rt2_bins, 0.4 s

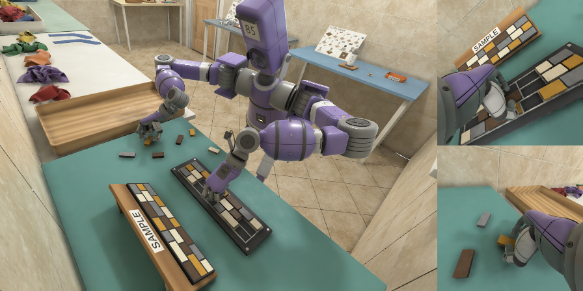R 501 -305 12, 34 16 -93, 43 -90 0, 9, tips 18 30 107, 18 62 108, 7 45 63, -10 42 56. L 560 80 27, -10 3 -99, -96 25 11, 15, tips 18 -26 106, 17 -68 108, 7 -44 74, -10 -40 66. Base. Camera 954 277 605, -67 -37 -64, -55 83 10

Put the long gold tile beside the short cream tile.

0 137 175 156 131 129 147 255 128 128 128 128 128 128 128 128 128 128 128 128 130 170 147 127 124 109 216 128 128 128 128 128 128 128 128 128 128 128 128 128 128 128
